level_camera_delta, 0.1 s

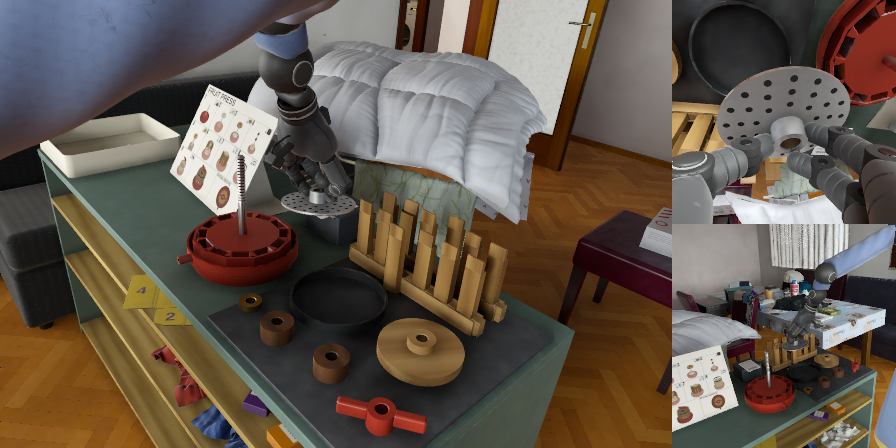R -3 369 829, 22 88 41, -74 -13 66, 18, tips 0 -20 175, 15 28 179, -15 14 175. Base. Camera 600, 3 47 88, 100 -6 0

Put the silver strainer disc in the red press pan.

R460474529500496500487t500507498i500487496m500504502 B500500500
